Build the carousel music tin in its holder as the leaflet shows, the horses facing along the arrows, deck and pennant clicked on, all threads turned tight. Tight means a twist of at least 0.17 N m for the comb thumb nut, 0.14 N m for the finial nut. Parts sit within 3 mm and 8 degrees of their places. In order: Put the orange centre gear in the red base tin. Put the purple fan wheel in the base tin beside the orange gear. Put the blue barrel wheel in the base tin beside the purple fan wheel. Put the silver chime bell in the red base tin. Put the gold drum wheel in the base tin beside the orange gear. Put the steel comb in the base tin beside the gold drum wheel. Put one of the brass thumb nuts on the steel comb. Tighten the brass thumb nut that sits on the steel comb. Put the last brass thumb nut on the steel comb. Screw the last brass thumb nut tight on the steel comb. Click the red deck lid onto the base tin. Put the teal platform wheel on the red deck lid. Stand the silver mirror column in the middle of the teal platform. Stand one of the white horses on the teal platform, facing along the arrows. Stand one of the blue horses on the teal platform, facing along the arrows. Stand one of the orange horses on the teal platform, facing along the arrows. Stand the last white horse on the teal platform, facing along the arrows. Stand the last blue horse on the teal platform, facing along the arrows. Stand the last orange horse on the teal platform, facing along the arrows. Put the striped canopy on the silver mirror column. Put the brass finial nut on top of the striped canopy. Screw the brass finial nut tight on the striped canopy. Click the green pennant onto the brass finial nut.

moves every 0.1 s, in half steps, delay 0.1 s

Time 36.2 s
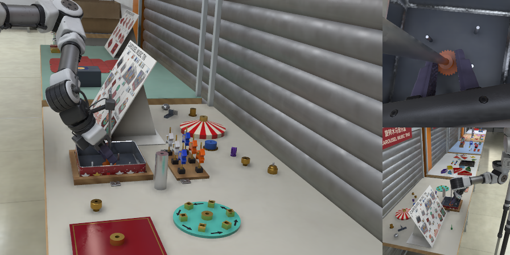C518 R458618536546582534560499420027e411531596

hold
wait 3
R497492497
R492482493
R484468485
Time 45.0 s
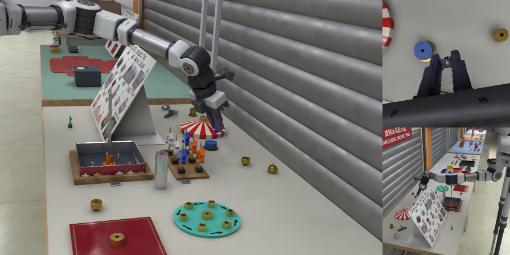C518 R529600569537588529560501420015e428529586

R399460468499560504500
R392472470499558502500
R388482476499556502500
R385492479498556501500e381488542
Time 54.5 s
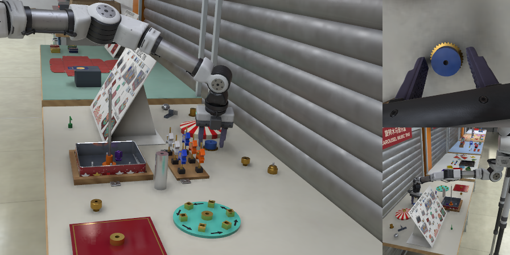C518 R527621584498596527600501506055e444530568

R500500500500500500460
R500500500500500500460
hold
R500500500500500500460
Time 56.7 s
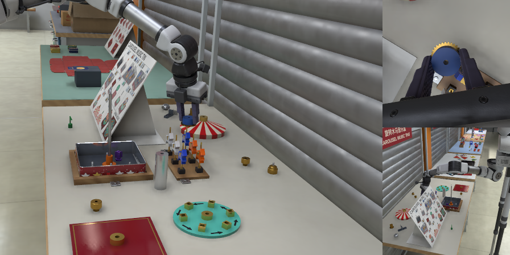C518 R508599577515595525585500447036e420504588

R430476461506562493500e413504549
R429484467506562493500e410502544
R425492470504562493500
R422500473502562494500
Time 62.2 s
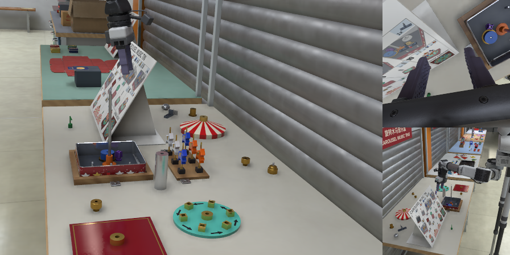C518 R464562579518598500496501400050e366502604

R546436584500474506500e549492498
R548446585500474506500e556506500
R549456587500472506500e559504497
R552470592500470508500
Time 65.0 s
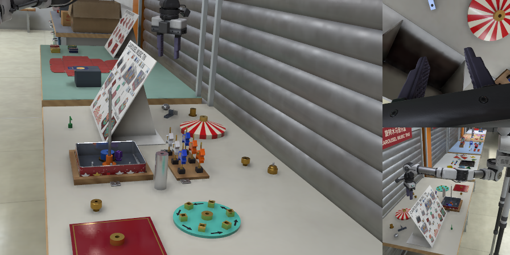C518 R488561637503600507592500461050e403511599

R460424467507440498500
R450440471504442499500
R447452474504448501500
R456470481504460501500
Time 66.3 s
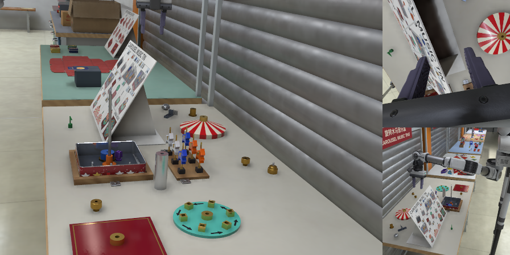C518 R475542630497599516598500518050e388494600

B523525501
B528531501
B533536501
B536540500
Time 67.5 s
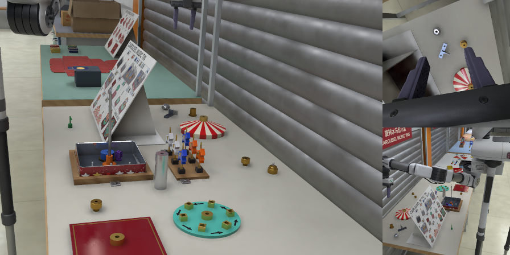C518 R501543686497599515598500518050e413494653

B525528500
B520522500
B514515500
B508509500
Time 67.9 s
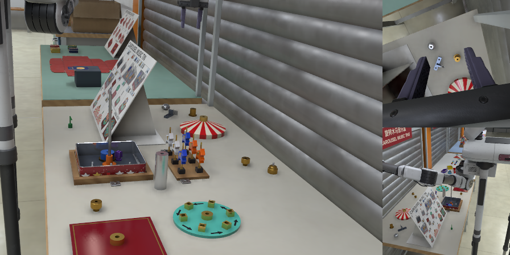C518 R507543700497599515598500518050e421494669

hold
hold
hold
hold
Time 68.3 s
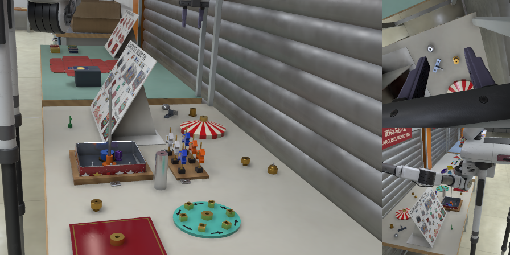C518 R508543701497599516598500518050e421494671

hold
hold
hold
R497512497500494500500
R492528493502486501500
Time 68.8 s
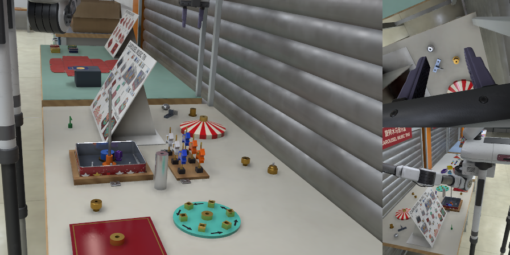C518 R508543701497599516598500518050e421494670

R483552487504474501500
R477570480506466502500
R472588475506458502500
R469596472506452502500
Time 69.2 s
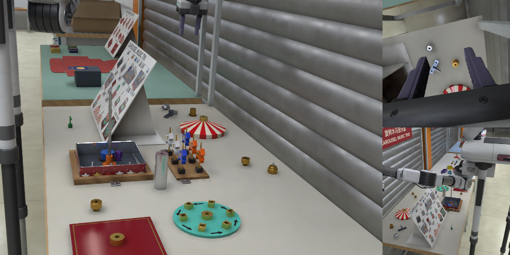C518 R505552698494598517594500533050e419496672

R469598472505448504500
R469596470507448504500
R467596469507450506500
R467594469507452506500
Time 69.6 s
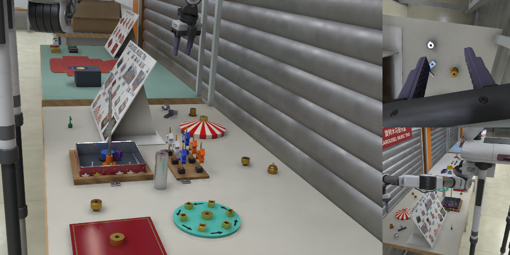C518 R499571693485597518577500563050e417501674

R469590470505454506500
R473582473505460506500
R479562481503470505500
R487540488503482505500
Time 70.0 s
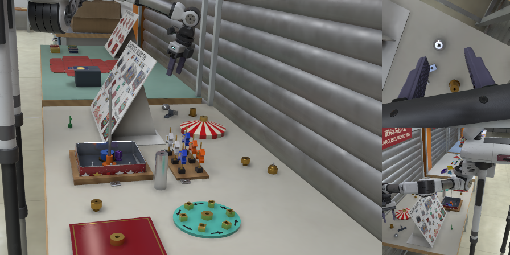C518 R493589687476596516554499584050e419507675

R493518494501490502500
hold
R500500500
hold
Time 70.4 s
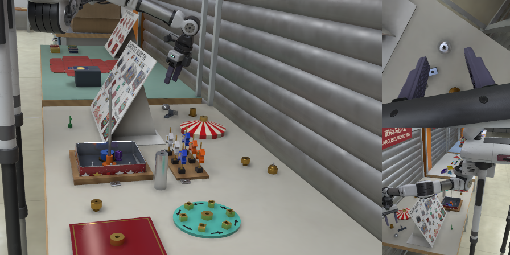C518 R491595685472595515546499589050e420510676

hold
Re503488497
Re514460488
R498500499e523438478
Re529430471
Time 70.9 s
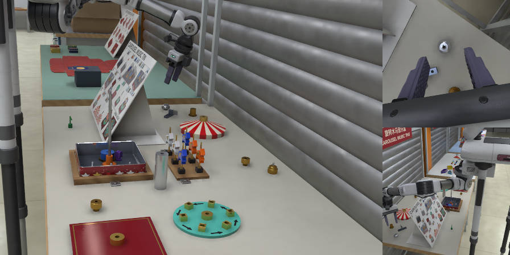C518 R491595685472595515546499589050e422507675

Re533434468
Re533438466
R499498502e531450467
Re518472480
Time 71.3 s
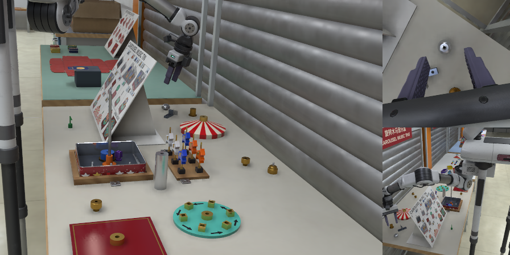C518 R491595685472595515547499588050e428494669

hold
hold
hold
R501514498e497518510
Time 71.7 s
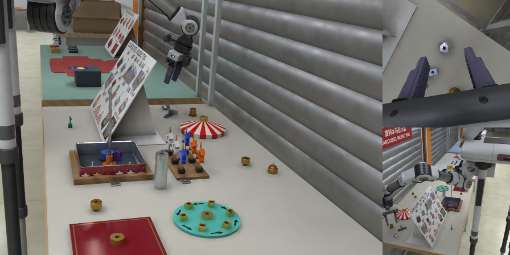C518 R491595685472595515547499588050e430490666

R501530498e494538519
R501554498e491564529
R502566499500502500500e490578533
R502562499e489574528
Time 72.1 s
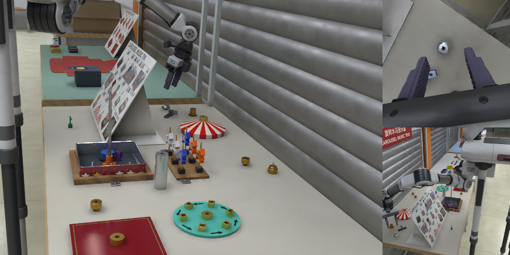C518 R491602685472595515547500588050e429497669

R502542499
R500522500
hold
hold
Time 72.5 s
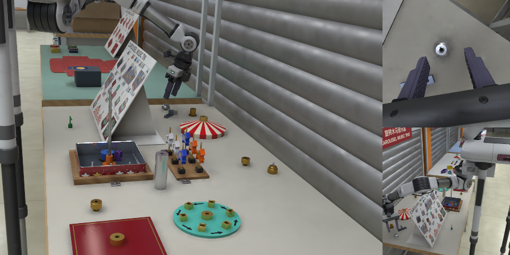C518 R491610685472595516547499588050e429507673

hold
R497508497
R493518494
R490532493
R487542496
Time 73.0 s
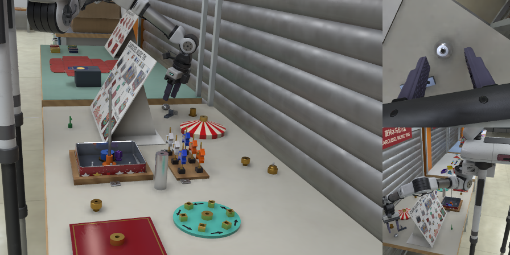C518 R491612684472595516548499588050e429508673

R485546500
R488540505
R493526504
R495514503
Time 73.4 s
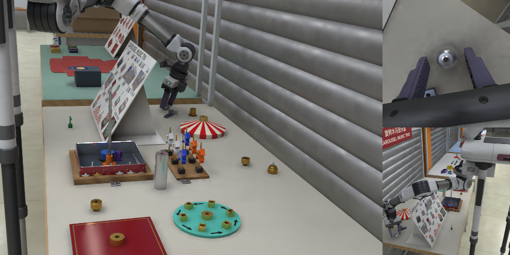C518 R488620684472595516547499588050e429512674

R498506501
hold
hold
R500500500498500499460
R500500500498500499460
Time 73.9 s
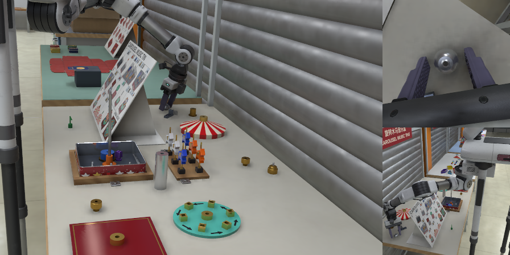C518 R488621684472595516548499588050e428514674

R500500500500500500460
hold
hold
R500500500500500500464
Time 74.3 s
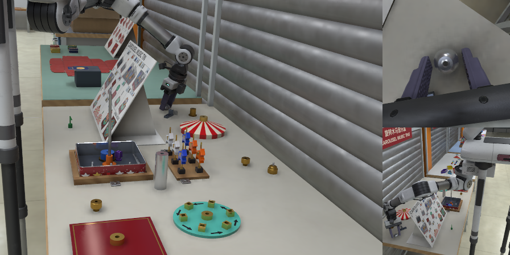C518 R488621684473595515548500588036e428514674

hold
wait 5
R501490498500498500500
R502478492500496500500
R508460473500486500500
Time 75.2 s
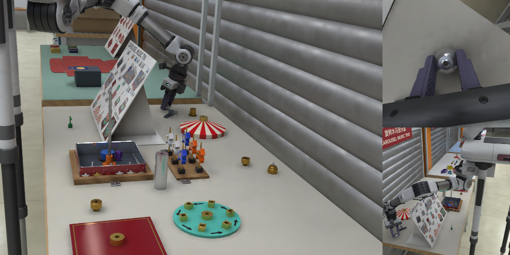C518 R488621684472595515547500588029e428513674

R516448453500474500500
R527448425500464500500
R533454403499460502500
R539462391499460502500
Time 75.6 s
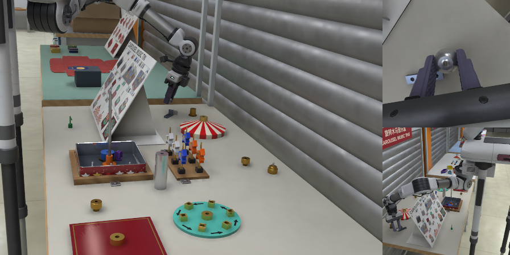C518 R491612676471595511533499594029e430508673

R540466389500464500500
R540470389500468500500
R540470389500472500500
R542470389498476499500
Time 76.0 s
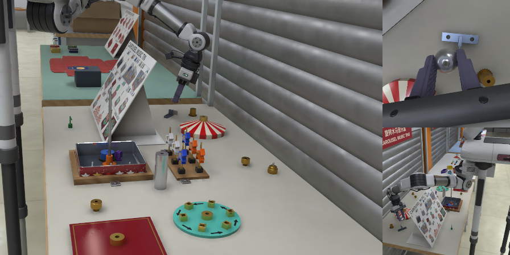C518 R498605653469595503508499600029e438504669

R542470389498478499500
R540470389500480500500
R539470391500482500500
R541470391500484500500
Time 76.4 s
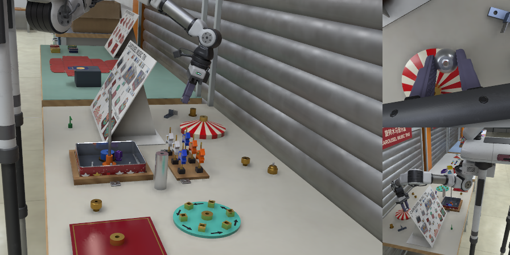C518 R506599631469595498492499600029e448502663

R541470391498484499500
R538470394498486499500
R536470402500486500500
R529476425500490500500
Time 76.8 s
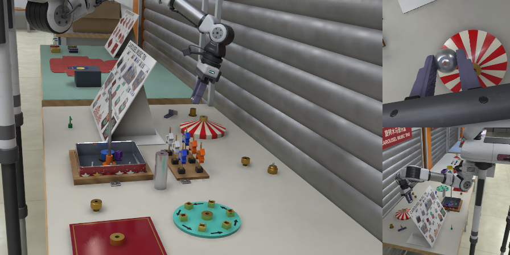C518 R514593609469595494481500598029e459501654

R519484449500492500500
R507492477
R502496492
hold
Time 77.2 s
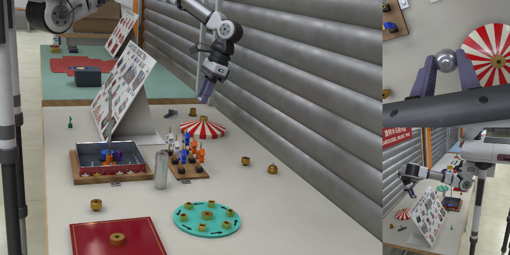C518 R518589597469595493475499597029e465500649

hold
hold
B498498500
B492494500
B482487500
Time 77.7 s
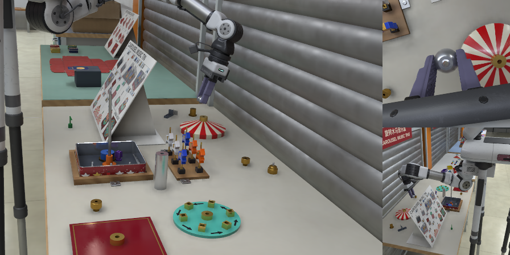C518 R518589597470595493476500597029e464500648

B472479500
B464472500
B457466500
B451462500
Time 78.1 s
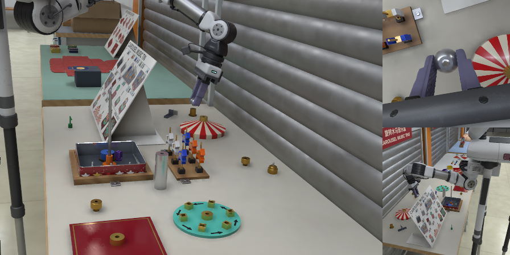C518 R509589585470595493476500597029e454500634

B446459500
B443458500
B443457500
B444457500
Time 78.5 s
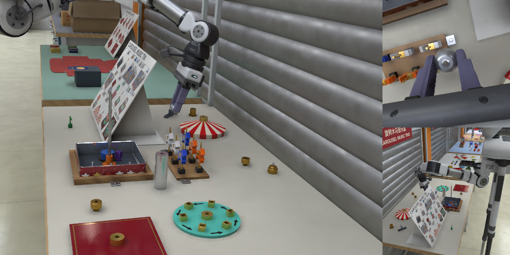C518 R495589566470595493476500597029e442500617

B447459500
B451462500
B457467500
B464472500
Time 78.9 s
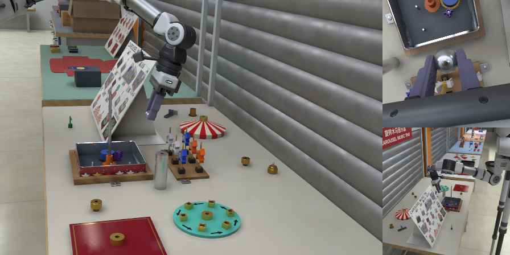C518 R479589544470595493476499597029e426500595

B472479500
B481486500
B491493500
hold
